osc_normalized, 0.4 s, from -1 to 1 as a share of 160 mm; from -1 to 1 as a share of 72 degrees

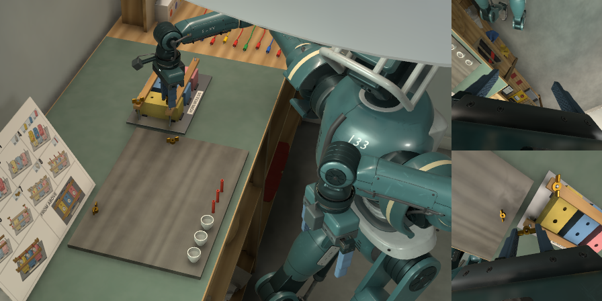R 319 -544 116, 0 0 -100, 6 -100 0, 35. L 323 263 345, 0 0 -100, 0 100 0, 110. Base. Camera 879 947 1336, -34 -67 -66, -91 42 4

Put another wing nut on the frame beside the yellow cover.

[-0.030, -0.037, -0.045, 0.000, 0.002, 0.020, 1.00, 0.000, 0.000, 0.000, 0.000, 0.000, 0.000, -1.00, 0.000, 0.000, 0.000]
